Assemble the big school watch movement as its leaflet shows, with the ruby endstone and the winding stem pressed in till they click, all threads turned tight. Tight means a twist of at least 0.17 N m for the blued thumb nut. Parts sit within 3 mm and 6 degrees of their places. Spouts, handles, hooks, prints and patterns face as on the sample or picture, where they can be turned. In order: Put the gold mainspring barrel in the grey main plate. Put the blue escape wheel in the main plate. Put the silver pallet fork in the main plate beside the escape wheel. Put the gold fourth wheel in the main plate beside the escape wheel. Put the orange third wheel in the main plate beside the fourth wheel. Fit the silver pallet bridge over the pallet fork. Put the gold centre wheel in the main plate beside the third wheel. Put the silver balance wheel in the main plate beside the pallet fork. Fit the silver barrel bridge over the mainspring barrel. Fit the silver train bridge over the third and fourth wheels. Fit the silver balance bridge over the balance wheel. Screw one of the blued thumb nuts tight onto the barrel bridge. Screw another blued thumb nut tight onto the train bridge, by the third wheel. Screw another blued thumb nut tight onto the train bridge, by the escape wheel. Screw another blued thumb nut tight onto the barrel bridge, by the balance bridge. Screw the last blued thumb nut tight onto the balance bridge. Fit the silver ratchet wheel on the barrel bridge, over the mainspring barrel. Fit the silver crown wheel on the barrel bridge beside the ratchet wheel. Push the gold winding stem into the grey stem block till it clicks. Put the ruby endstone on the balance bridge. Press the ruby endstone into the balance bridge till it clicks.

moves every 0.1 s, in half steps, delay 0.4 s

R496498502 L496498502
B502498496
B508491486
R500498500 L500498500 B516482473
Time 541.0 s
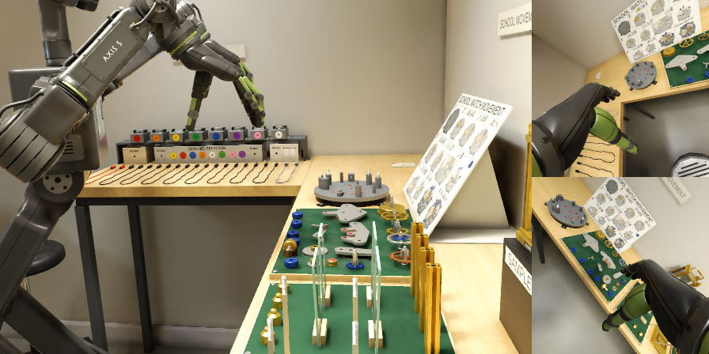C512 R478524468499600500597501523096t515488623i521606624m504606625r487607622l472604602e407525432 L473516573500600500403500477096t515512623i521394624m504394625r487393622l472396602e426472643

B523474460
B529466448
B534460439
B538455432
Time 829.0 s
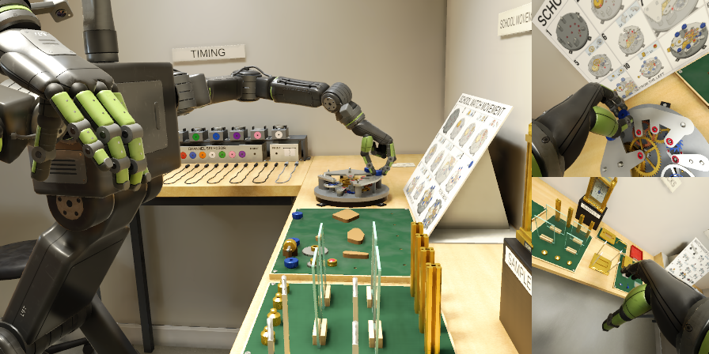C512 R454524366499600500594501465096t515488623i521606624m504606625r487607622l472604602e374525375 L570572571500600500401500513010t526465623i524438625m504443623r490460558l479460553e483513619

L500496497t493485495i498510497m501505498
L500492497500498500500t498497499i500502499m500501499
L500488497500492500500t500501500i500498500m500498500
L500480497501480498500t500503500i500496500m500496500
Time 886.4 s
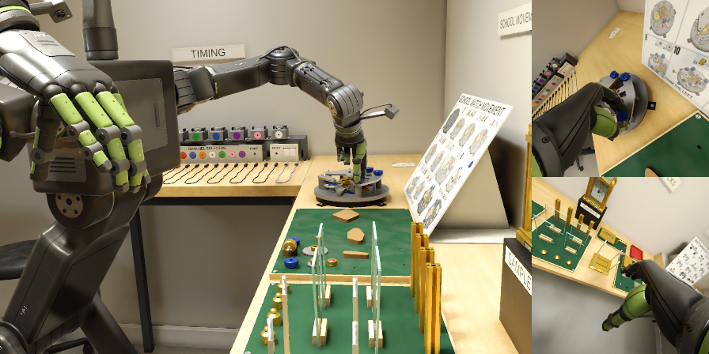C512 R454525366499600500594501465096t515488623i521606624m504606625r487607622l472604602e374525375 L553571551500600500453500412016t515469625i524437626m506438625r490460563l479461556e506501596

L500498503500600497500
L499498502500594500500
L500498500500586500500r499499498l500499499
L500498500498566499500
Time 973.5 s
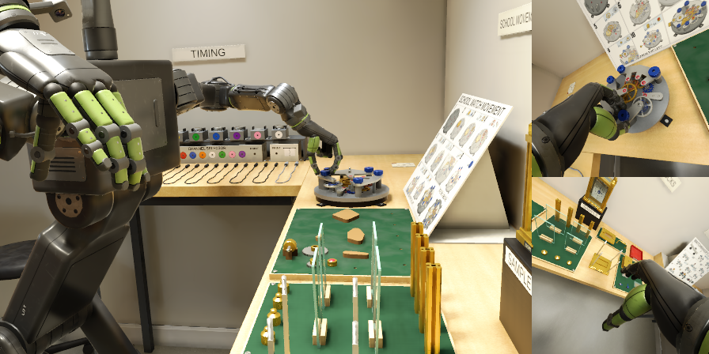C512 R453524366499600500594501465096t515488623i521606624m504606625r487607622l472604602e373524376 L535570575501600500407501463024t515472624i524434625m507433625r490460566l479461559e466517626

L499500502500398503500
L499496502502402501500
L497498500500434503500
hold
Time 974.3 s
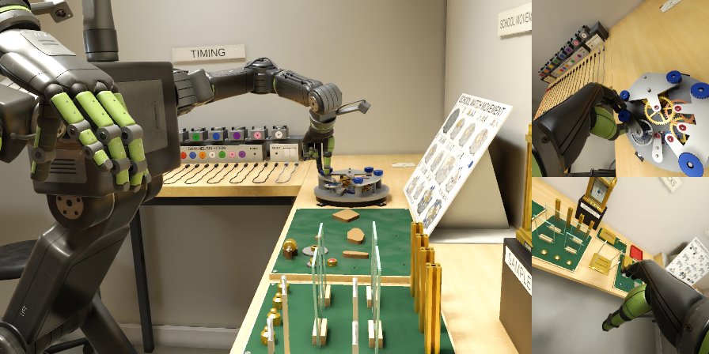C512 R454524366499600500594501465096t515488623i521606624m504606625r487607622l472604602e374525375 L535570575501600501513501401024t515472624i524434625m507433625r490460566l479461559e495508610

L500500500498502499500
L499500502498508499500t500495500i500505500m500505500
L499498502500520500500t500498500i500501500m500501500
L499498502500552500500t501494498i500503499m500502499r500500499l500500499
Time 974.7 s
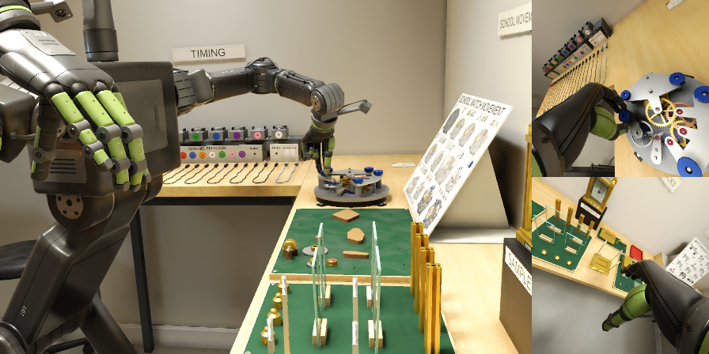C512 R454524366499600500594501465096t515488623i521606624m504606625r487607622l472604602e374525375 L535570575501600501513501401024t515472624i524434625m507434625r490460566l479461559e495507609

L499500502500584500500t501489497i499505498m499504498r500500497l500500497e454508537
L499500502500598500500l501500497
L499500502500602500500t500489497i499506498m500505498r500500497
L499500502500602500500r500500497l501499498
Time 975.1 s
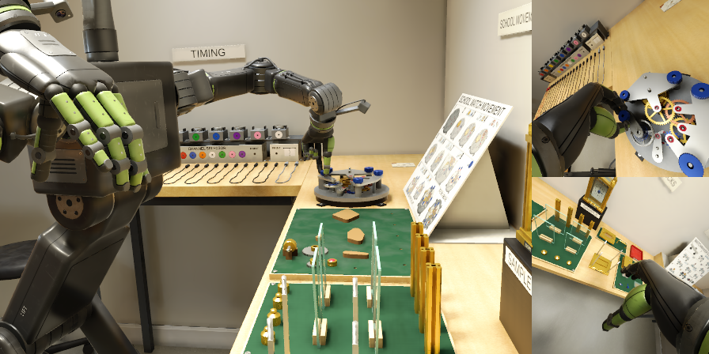C512 R454524366499600500594501465096t515488623i521606624m504606625r487607622l472604602e374525375 L535570575501600501501501400018t515470625i524437626m507437626r490460566l479461559e492508612

L500498500501602498500l500500498
L500498500500602497500r500500497l500500498
L500498500498600499500r500500497l500500498e399540526
L500500500500596500500
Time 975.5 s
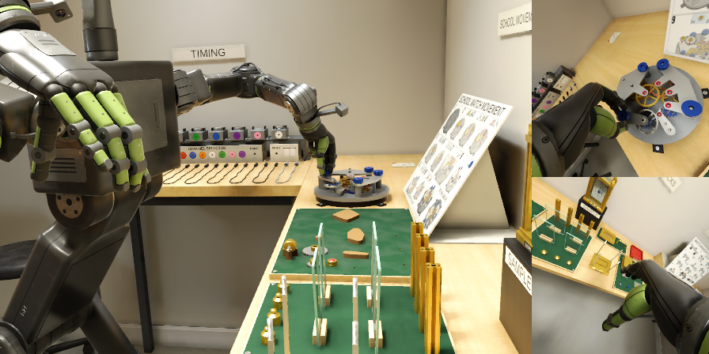C512 R454524366499600500594501465096t515488623i521606624m504606625r487607622l472604602e374524375 L535570575500600500434500425016t516469624i524437625m506438625r490460562l479461556e476514623

L500500500500594500500r500499498l500499498
L500498500498588499500
L500498500498584499500
L500498500501582498500t500490497r499499499l500499499
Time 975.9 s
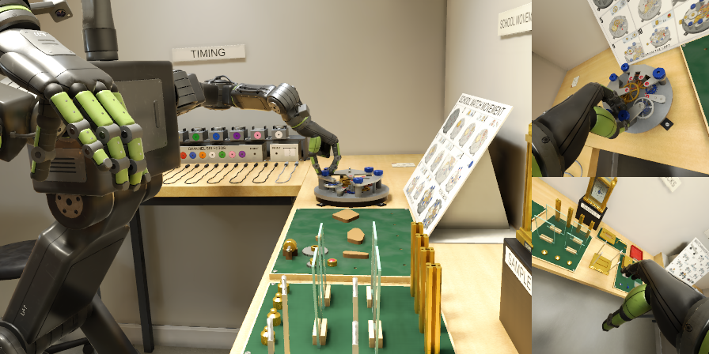C512 R453524366499600500594501465096t515488623i521606624m504606625r487607622l472604602e374524375 L535570575500600501401500490016t515469624i524437625m506438625r491460559l479460554e455522629

L501500498501578498500
L500500497500578500500
L498498499500578500500r500499499
L500498500498582499500
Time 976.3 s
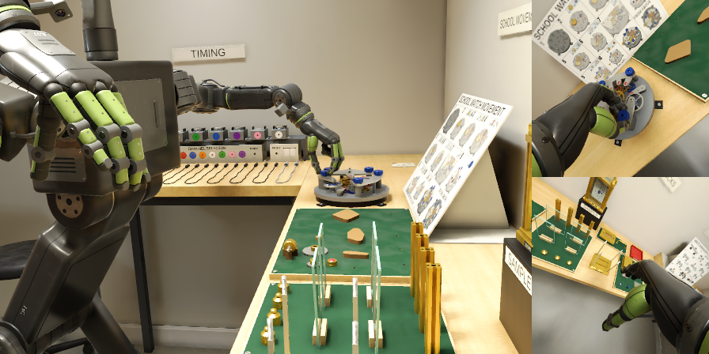C512 R453524366499600500594501465096t515488623i521606624m504606625r487607622l472604602e373524375 L535571575499600501415499552016t515469624i524437625m506438625r491459557l479459552e452521629

L498500499498586499500
L498498499500590500500
L498498499500594500500
L498500499501598498500
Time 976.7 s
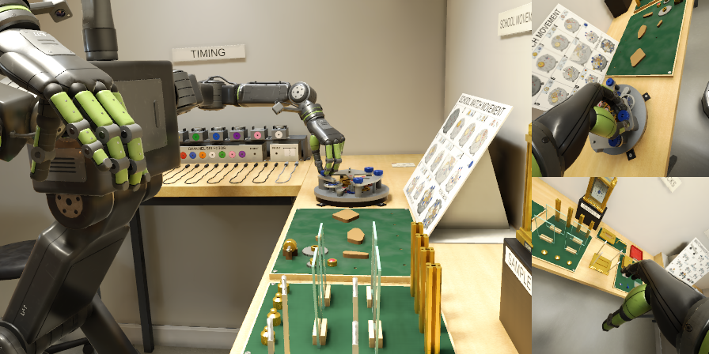C512 R454524366499600500594501465096t515488623i521606624m504606625r487607622l472604602e373524375 L535571575499600501457498590016t515469624i524438625m506438625r490458556l478458551e461518628

L498498499501600498500e581474455
L498498499500602500500
L498498499500594500500e567474452
L497498500501560498500
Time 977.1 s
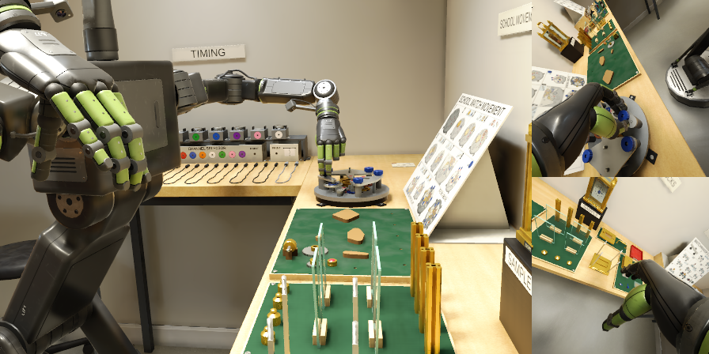C512 R454524366499600500594501465096t515488623i521606624m504606625r487607622l472604602e373524375 L535571575499600501516499599017t515469624i524438625m506438625r490458556l478458551e473515624

hold
hold
L499498502502500501500
hold
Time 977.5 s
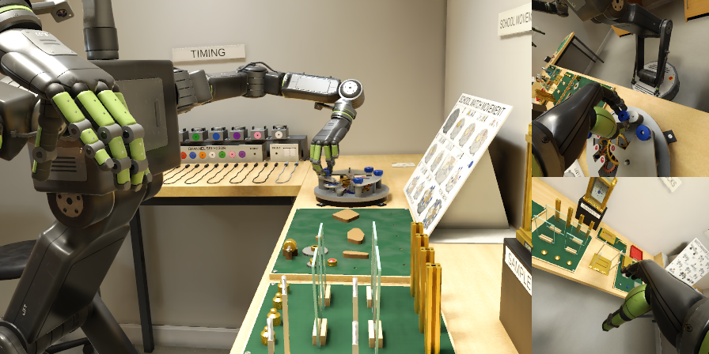C512 R454524366499600500594501465096t515488623i521606624m504606625r487607622l472604602e373524376 L535571575499600501581500558017t515470624i524438625m506438625r490458556l478458551e491509613

L497498500500500500500
hold
L499498502500498500500t500492498i499504499m500503499r500499500
L497498500500490500500t500497500i500501500m500501500
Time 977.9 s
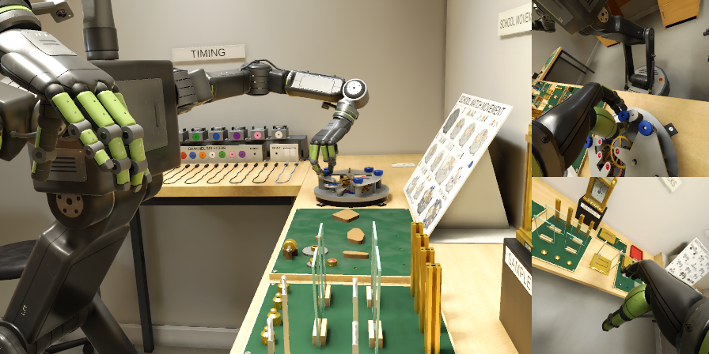C512 R454524366499600500594501465096t515488623i521606624m504606625r487607622l472604602e373524376 L535571575499600501583500555017t515470624i524438625m506438625r490458556l478458551e491509613

L497498500500476500500t500501500i500499500m500499500r500501500
L499498502500446500500t500503500i500497500m500497500r500501500
L499500502500416500500
L499498502500402500500
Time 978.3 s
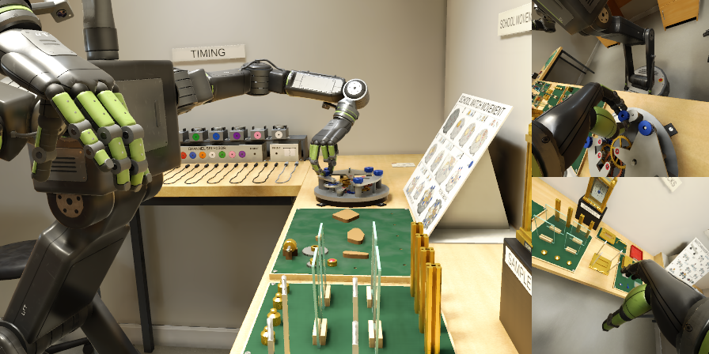C512 R454524366499600500594501465096t515488623i521606624m504606625r487607622l472604602e373524376 L535571575499600501583500556017t515470624i524438625m506438625r490458556l478458551e491509613

L497496500498402499500i500499500m500499500r500500501l500501501
L497498500498404499500m500499500r500501502l500502504
L499498502500408500500i500499500r500501506l500501503
L500498500500412500500r500501504l501502504e426528522
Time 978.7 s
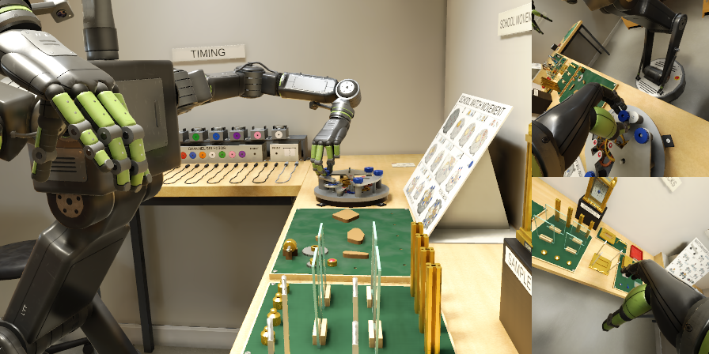C512 R454524366499600500594501465096t515488623i521606624m504606625r487607622l472604602e373524376 L535571575499600502556499583022t515473625i524435625m506435625r490458556l478458551e484511618

L498498499500416500500r500500503l501501504
L498498499498420499500r500500502l501501504
L500498500500422500500r500500502e455508508
L500498500499424502500r500500502
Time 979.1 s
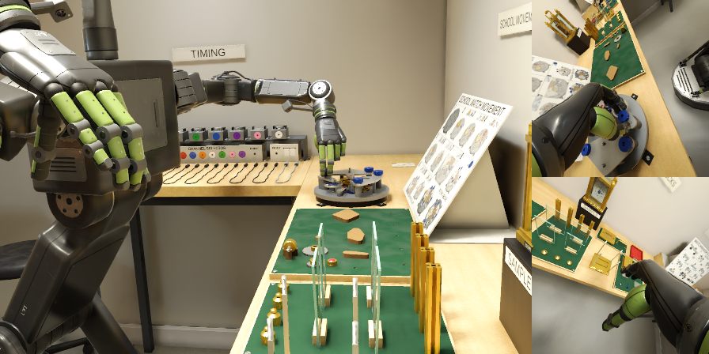C512 R453524366499600500594501465096t515488623i521606624m504606625r487607622l472604602e373524376 L535571576499600502479498598024t515473624i524434625m506434625r490460560l478460555e462518628

L501498498499424502500r500500502e480504502
L500500500500420500500r500500502l500500501
L501500498500418500500
L500500500500416500500e527500496
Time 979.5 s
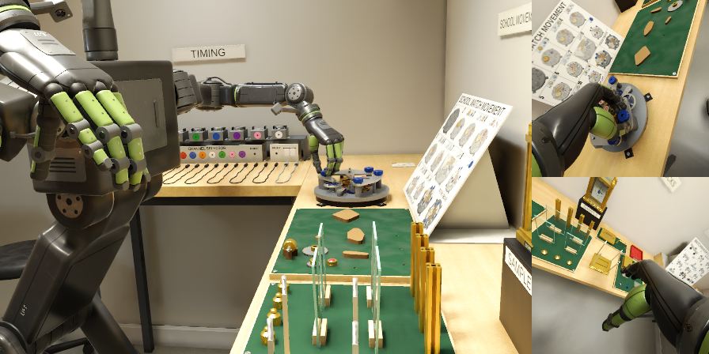C512 R453524366499600500594501465096t515488623i521606624m504606625r487607622l472604602e374524375 L535571575500600502432499574024t515473624i524434625m506434625r490460563l479461559e454520629

L503498500500412500500
L503498500500406500500
L502500501500402500500
L502500501500398500500
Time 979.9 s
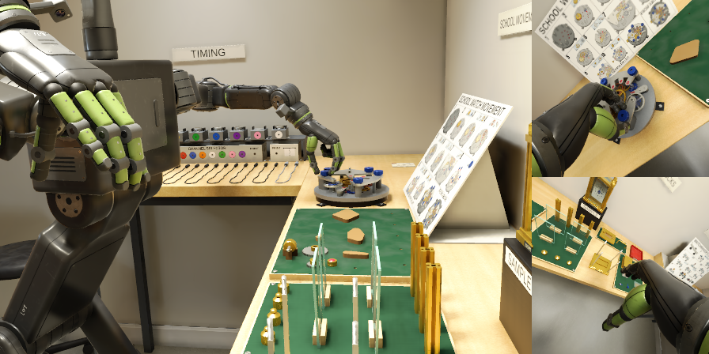C512 R453524366499600500594501465096t515488623i521606624m504606625r487607622l472604602e373524376 L535571575500600501401499516024t515473624i524434625m506434625r490460565l479461560e454520629

L502500501500398500500
L502500501500396503500
L500500500500398503500e591472442
L500500500500398503500
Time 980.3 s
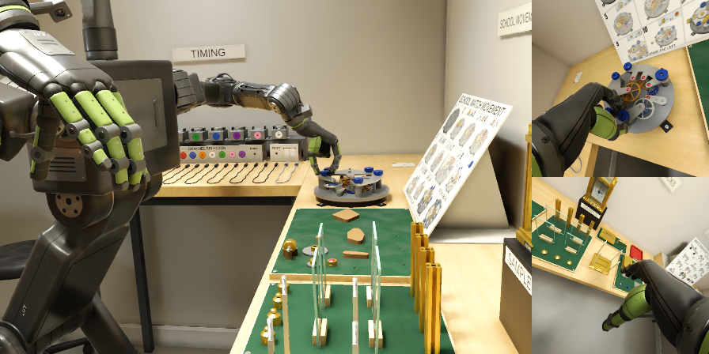C512 R453524366499600500594501465096t515488623i521606624m504606625r487607622l472604602e373524376 L535570575501600500414501449024t515473624i524434625m507434625r490460565l479461560e472515625

L500498500500400503500
L497498500500432503500
L497498500500474500500
hold
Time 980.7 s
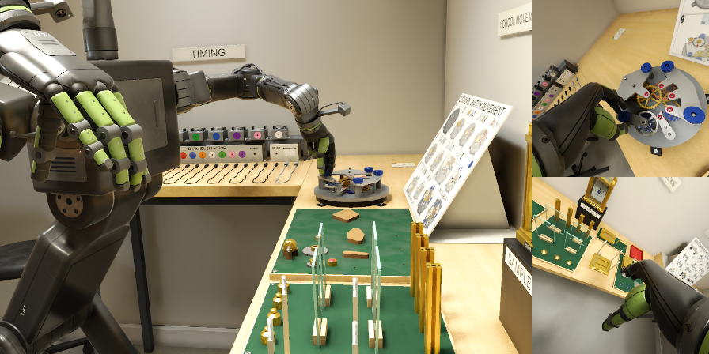C512 R454524366499600500594501465096t515488623i521606624m504606625r487607622l472604602e373524376 L535571575502600500473501404024t515473624i524434625m507434625r490460565l479461560e490510614

hold
Lt500496500i500503500m500504500
L500500500500502500500t500494500i500505500m500505500
L502500501500508500500m500505500
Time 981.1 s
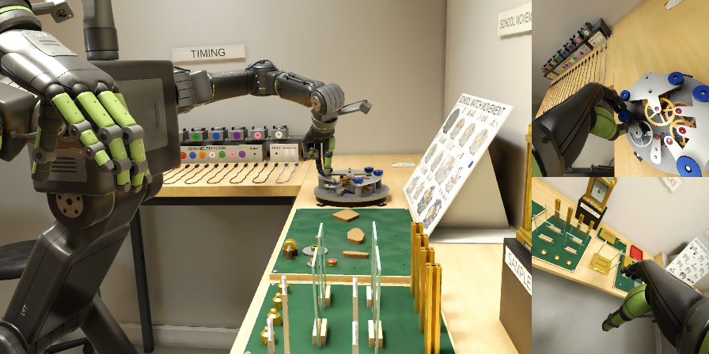C512 R454524366499600500594501465096t515488623i521606624m504606625r487607622l472604602e373524376 L535571575501600501513501401024t515473624i524434625m507434625r490460565l479461560e495509610

L499500502500520500500t501500500m500501500
L499500502500552500500t501495498i499502499m500502498
L499500502500584500500t501490497i499503499m500504498r500500498l500499498
L500498500500598500500t500489497i499504498m500505498r500500497l501500497
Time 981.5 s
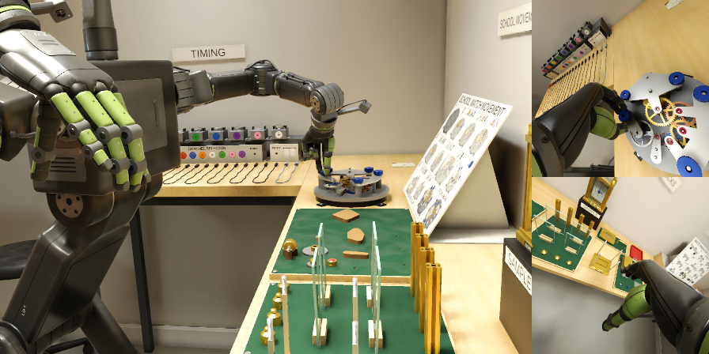C512 R454524366499600500594501465096t515488623i521606624m504606625r487607622l472604602e373524376 L535571575501600501512501401019t515470625i524436626m507437626r490460565l479461560e495509610

L500498500498600499500l501500497
L500498500498602499500i499505499r500500497l501500497
L500498500500602500500r500500497
L500498500500600500500l500500498e396530536
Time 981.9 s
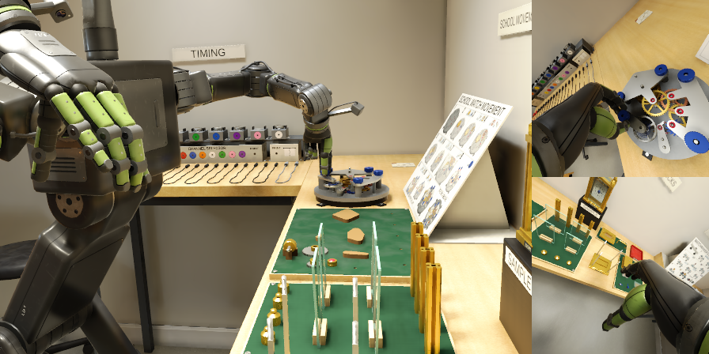C512 R454524366499600500594501465096t515488623i521606624m504606625r487607622l472604602e374524376 L535571575501600501466501406017t516469624i524437625m506438625r490460564l479461559e486511617

L500500500501600498500r499500497l500500498
L498500499500596497500e416526517
L498500499498590499500r500499497l500499498
L500500500498586499500
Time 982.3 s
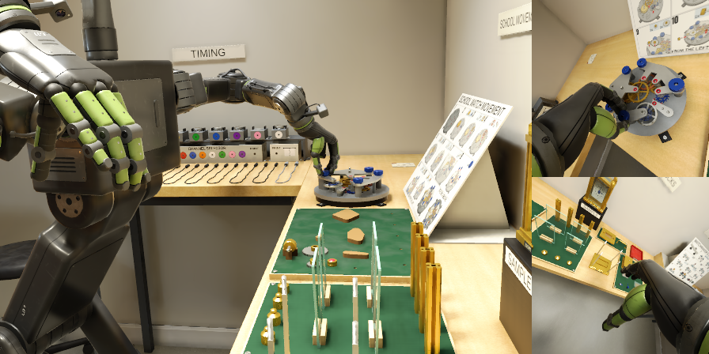C512 R453524366499600500594501465096t515488623i521606624m504606625r487607622l472604602e373524376 L535571575500600500411500454017t515469624i524437625m507438625r491460561l479461555e465517627

L500498500500584500500
L501498498500582500500r499499499l500499499
L501500498500578500500
L498498499500578500500
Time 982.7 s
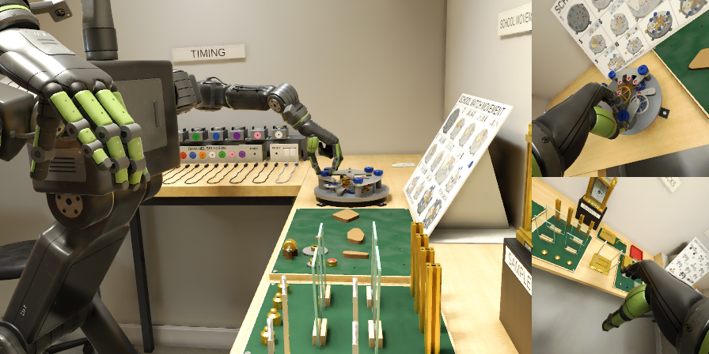C512 R453524366499600500594501465096t515488623i521606624m504606625r487607622l472604602e373524376 L535571575500600501402500522017t515469624i524437626m507437625r490459558l479460553e451520630

L498500499500580500500t500490497r500498499l500499499
L500500497498582499500
L498498499498584499500
L498498499500590500500
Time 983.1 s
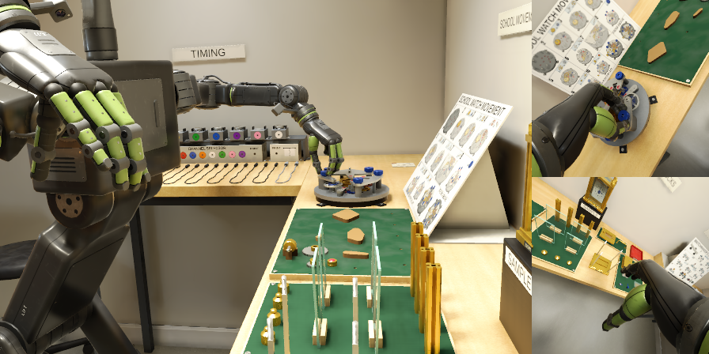C512 R453524366499600500594501465096t515488623i521606624m504606625r487607622l472604602e373524375 L535571575499600501432499573017t515469624i524437626m507438625r490458557l478459552e455518629

L498500499501594498500
L498500499501598498500
L498498499500598500500
L498498499500600500500e579480451
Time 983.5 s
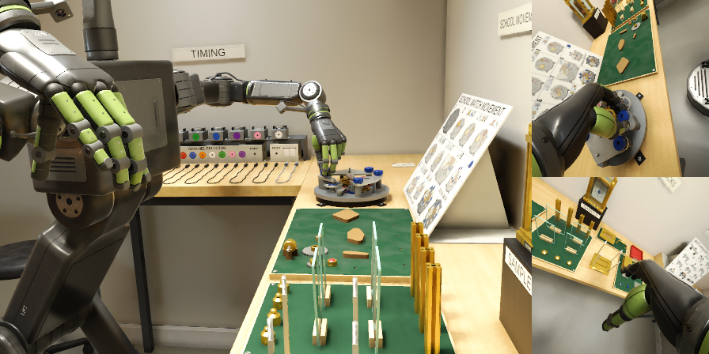C512 R454524366499600500594501465096t515488623i521606624m504606625r487607622l472604602e373524375 L535571575499600501479499598017t515469624i523437626m507438625r490457556l478458551e464516627

L498498499501598498500
L498498499501564498500
hold
hold
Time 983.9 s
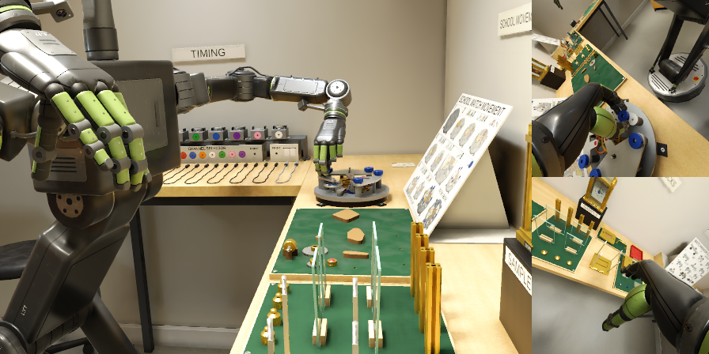C512 R454524366499600500594501465096t515488623i521606624m504606625r487607622l472604602e373524376 L535571575499600500557500582017t515470624i523438625m507438625r490457556l478458551e486512617

L497498500501490498500t499492498i500503499m500503499
L497498500502476501500t500497500i500501500m500501500
L497498500500444500500t500501500i500499500m500499500
L497498500500416500500t501503500i500497500m500497500
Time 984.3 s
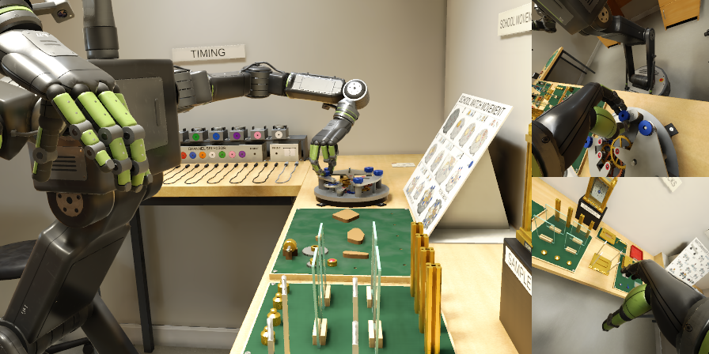C512 R454524366499600500594501465096t515488623i521606624m504606625r487607622l472604602e373524376 L535571575499600501583500555017t515470624i523438625m507438625r490457556l478458551e491511613

L497498503500402500500
L499498502500402500500i500498500
L499498502498402499500t500499500i500498500m500498500r500501501l500501501e413522538
L499498502498406499500t500499500r500501502
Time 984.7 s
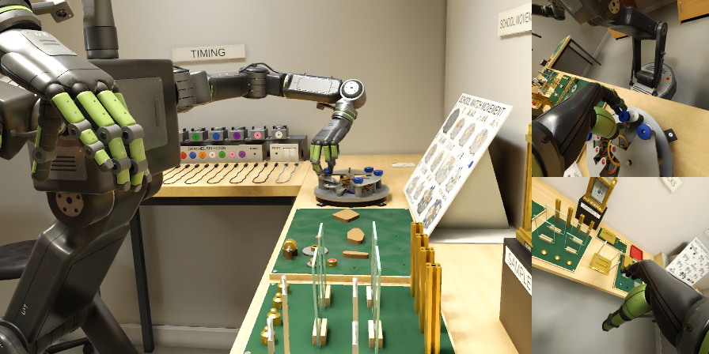C512 R454524366499600500594501465096t515488623i521606624m504606625r487607622l472604602e373524376 L535571575499600501563499577020t514472625i524437626m507437625r490457556l478458551e484512619

Re503500500 L498498499500412500500r500502506l501502505e424524524
L498496499500416500500r500501504l501501503
L501498498498422499500r500503504l501501506
L500502500500424500500r500502503
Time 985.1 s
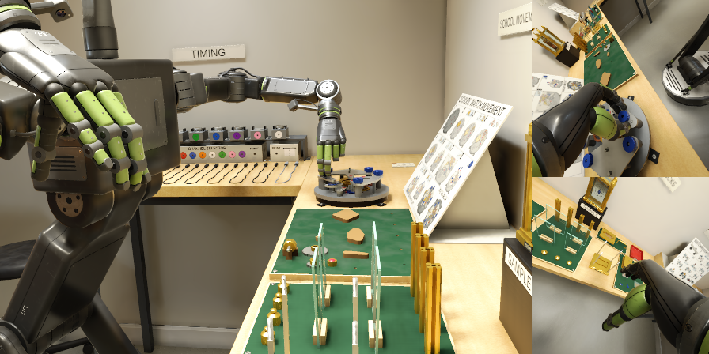C512 R454525366499600500594501465096t515488623i521606624m504606625r487607622l472604602e374525375 L535572575499600501495499600024t515473624i524434625m507434625r490457556l478459551e466516627

L500500500500424500500r500501503e465506505
L500498500499422502500r500500502l500500502
L500498500499422502500r500500502
L500498500500422500500r500500502
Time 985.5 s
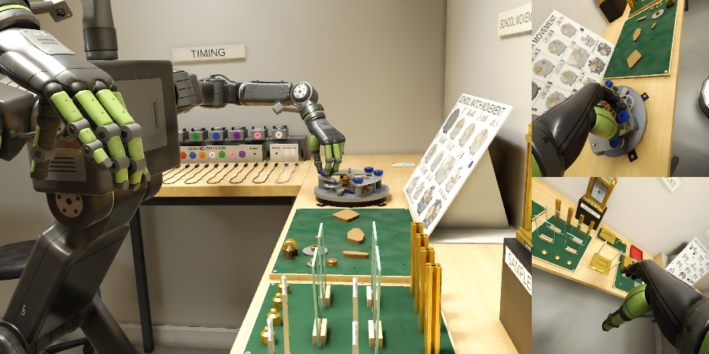C512 R453524366499600500594501465096t515488623i521606624m504606625r487607622l472604602e374525375 L535571575500600501444499583024t515473624i524433625m507434625r490459561l478460556e456518629

L501498498500418500500r500499501
L503500500500412500500r500499501e549498491
L502500501500408500500
L502498501500402500500
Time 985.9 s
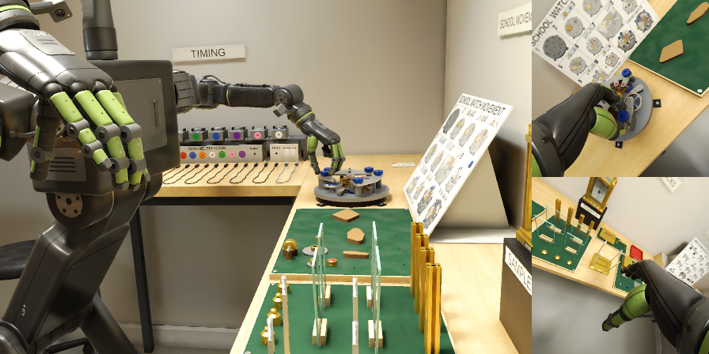C512 R453524366499600500594501465096t515488623i521606624m504606625r487607622l472604602e374525375 L534571575499600501405499532024t515472624i524433625m507434625r490461565l478461559e452518630

L502500501500398500500
L503500500502398501500
L502498501500398503500
L502498501500398503500e588482445
